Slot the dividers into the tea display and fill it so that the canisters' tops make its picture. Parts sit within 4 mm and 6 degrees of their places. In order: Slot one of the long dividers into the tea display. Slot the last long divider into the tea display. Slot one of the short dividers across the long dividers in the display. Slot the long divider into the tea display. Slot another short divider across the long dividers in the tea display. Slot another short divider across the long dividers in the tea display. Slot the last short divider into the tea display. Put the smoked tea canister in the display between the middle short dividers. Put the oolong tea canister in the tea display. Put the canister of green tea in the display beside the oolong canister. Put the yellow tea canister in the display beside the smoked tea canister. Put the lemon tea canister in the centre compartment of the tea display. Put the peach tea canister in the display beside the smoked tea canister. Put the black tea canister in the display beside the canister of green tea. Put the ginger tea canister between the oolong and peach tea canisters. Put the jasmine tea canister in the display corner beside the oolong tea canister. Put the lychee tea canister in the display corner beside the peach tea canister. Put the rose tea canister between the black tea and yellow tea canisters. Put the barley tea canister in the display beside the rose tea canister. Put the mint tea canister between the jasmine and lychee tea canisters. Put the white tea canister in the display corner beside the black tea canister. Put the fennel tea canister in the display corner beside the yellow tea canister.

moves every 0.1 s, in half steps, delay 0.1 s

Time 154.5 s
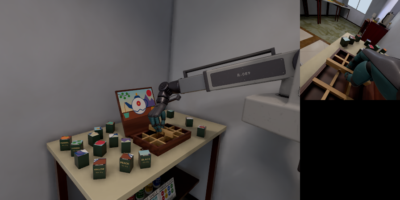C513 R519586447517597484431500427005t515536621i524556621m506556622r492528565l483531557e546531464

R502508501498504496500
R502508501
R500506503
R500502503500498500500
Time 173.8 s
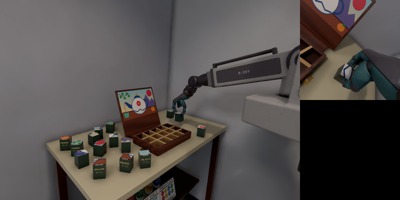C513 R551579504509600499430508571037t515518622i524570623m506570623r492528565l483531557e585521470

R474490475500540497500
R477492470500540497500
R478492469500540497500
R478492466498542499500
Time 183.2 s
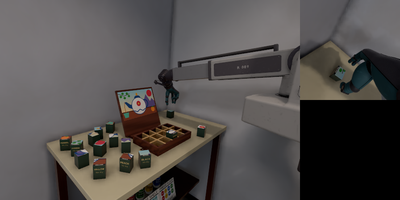C513 R543574547500600499567501574065t515507622i523587623m506587622r492531578l482532570e544520506

R502534504
R502518501
R500506500
hold
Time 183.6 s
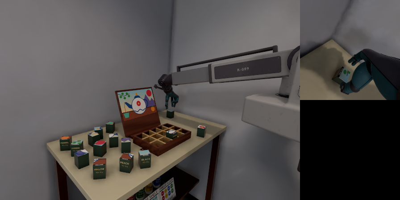C513 R544581549500600500567500574065t515507622i523587623m506587622r492531578l482532570e544526508

R502500501
hold
Rt500501500i500501500
R504506501t500505500i500498500m500496501
R509514502t500506500i500497500m500495501
R509522502
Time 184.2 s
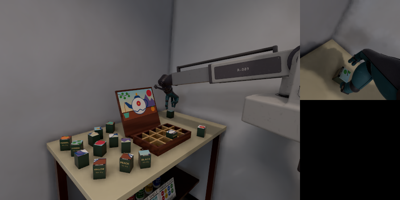C513 R544581549500600500567500574064t515508622i523587623m506586623r492531578l482532570e544527508

R506526502500502500500i500497500m501495500
R504528501i500497500m501494500
R504524501i500497500m500494500
R502516501t500502500i500497500m500494500
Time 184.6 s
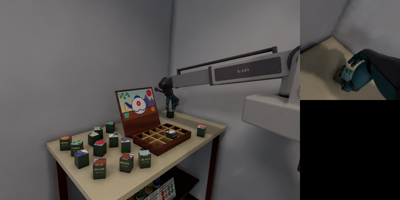C513 R545587549500600500568500574053t515513622i523583623m507580623r492531578l482532570e545531508

R500510503t500503500i500497500m500494500
R502506501t500504500i500497500m500494500
Ri500497500m500494500
Rt500503500i500497500m500494500
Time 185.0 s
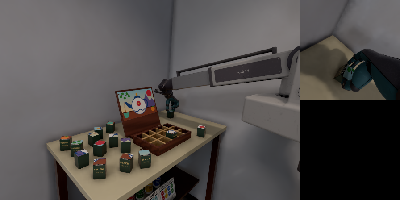C513 R545589550500600500568500574045t515516622i523580623m506572623r492531578l482532570e545533508

Rt500498500i500496500m500499500
Ri500495500m500499499
Rt500499499i500494500m500500499
Ri500493500
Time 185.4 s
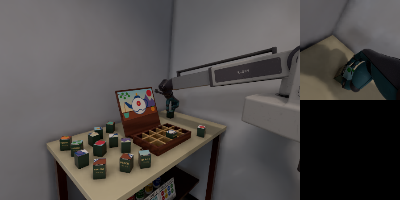C513 R545589549500600500568500574043t515515623i523575623m506570624r492531578l482532570e545533508

Ri500493500
Ri500493500
Rm500499500
Rt500506499i500497499m500497499r500500499l501500500
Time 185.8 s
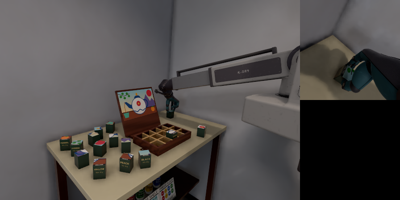C513 R545589549500600500568500574040t515514622i524568623m506570623r492531578l482532570e545533508

Rt501511499i499496499m500495499r500499496l501500497
Rt501514498i499494498m500494498l502499496
Rt501512498r500499496
Rt501514498i499491499m499492498r500499496l502499496
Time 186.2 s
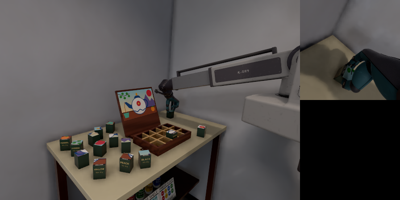C513 R545589549500600500568500574038t515516622i523568623m507568623r492531576l482532568e545533508

Rm499493498r500499496l501499496
Rr500499496
Rr500499496l501499496
Rr500499496
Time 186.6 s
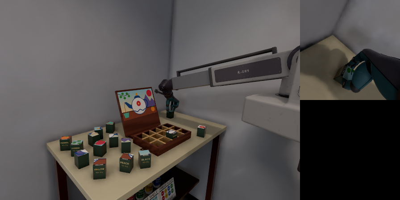C513 R545589549500600500568500574037t515515622i523567623m506568623r492529571l483530563e545533508

hold
R500494500t501513498i500493499m500495499r500499496l500500498
R500488500500498500500r500499496
R499484492500490500500t501512498l500501499
R497484480502482501500r499500497l501501499
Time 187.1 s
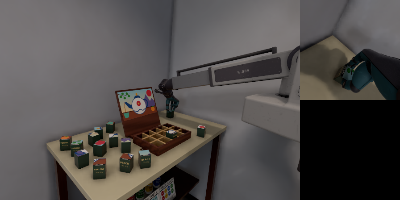C513 R545588549500600500567500574037t515515622i524567623m506568623r492528567l483530559e545533508

R496484469502472501500i499494499
R493484462502466501500l500501499
R491484458502462501500r500501498
R491486456502460501500
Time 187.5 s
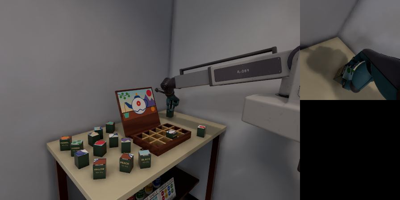C513 R544585543500600501553499585037t515515622i524567623m506568623r492528565l483531557e548530499

R491486456502460501500t502511498r500501498
R492488454502462501500
R492488457500462503500
R491488456500460503500
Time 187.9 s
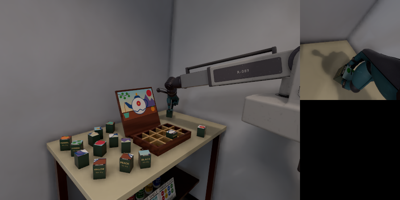C513 R541582534499600502527498596037t516515622i524567623m506567623r492529564l483531556e555527487

R491488456500460503500
R491488456502462501500
R491490458500462503500
R490490457500460503500
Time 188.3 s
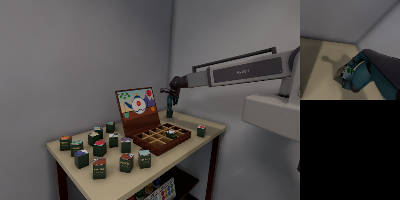C513 R539580524498600503499497600037t516515622i524567623m506567623r492529564l483531556e561525477

R488490459500460503500
R488492459499462502500
R488492459499462502500
R487492458499460502500
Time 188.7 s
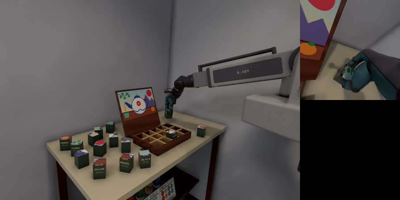C513 R536578515496600503470496595037t516515622i524567623m506567623r492529564l483531556e567523471

R486494459499460504500
R484494461499460504500
R484494461498460503500
R483494460499460502500
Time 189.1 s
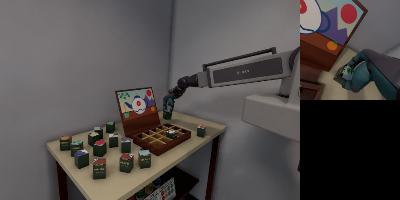C513 R533577506494600502445495583037t516515622i524567623m506567623r492529564l483531556e571522467

R483496460498462503500
R481496458498460503500
R480496460498460503500
R482496461498460503500
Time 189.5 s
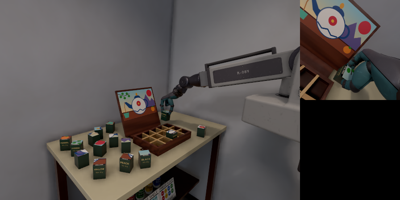C513 R529576497493600500424495565037t516515622i524567623m506567623r492529564l483531556e573521465

R482496461498460503500t500511498m500496498
R480496460498460503500
R479498462496460502500
R479498462497460500500
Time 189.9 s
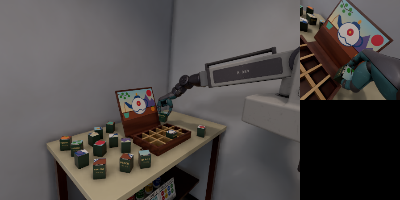C513 R525575488492600498409494541037t515515622i524567623m506568623r492529564l483531556e573521464

R479498462499460502500
R477498460498460503500
R476498462496460502500
R478498463496460502500
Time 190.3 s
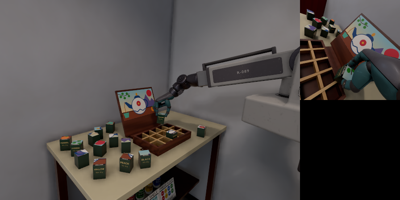C513 R520575480492600496401493513037t515515622i524567623m506568623r492529564l483531556e569521465

R478498463497460500500
R478498463497460500500
R476498462497460500500
R478498463496460502500
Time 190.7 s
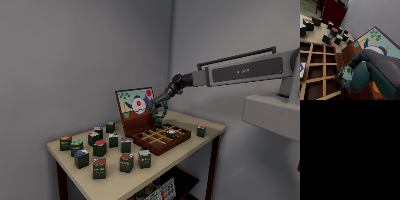C513 R515575471494600493401493484037t515515622i524567623m506568623r492529564l483531556e563522467

R478498463496462502500
R477500460497462500500
R477500460497460500500
R478500463497460500500
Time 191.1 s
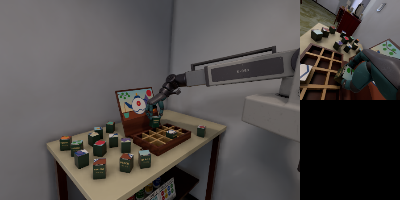C513 R510575463496599490410492457037t515515622i524567623m506568623r492529564l483531556e554522468

R478500466497464500500
R480500470497468500500
R485500476497474500500
R489502482497480500500
